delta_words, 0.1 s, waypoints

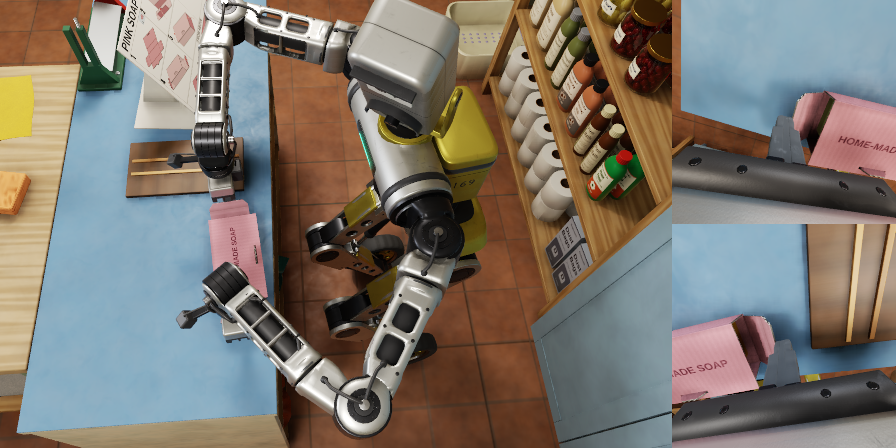R -206 1063 616, 0 100 1, -19 -1 98, 0. L -151 1062 324, 0 100 -1, -19 1 98, 0. Base. Camera 1121, 3 89 46, 100 -3 0

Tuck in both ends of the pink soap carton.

R right 2 up 7 near 12 tipaway 0 L left 3 up 7 away 12 tipaway 1 open 1 B500500500
